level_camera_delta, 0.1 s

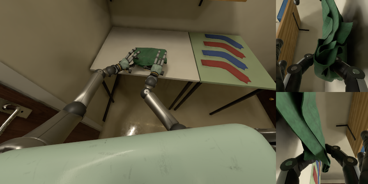R 173 516 588, 39 3 92, 1 -100 3, 0, tips 0 -11 145, 23 78 145, 0 7 148, -23 78 145. L -9 519 612, 82 2 58, -1 100 -3, 1, tips 0 12 145, 23 -78 145, 0 -7 148, -23 -78 145. Base. Head -6 59. Camera 1363, 0 86 52, 100 0 0

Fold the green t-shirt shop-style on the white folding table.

R498516482499501500499t500534478i500500500m500451459r500500500 L497516482499501500499t500466478i500500500m500548459r500499500 B500500500
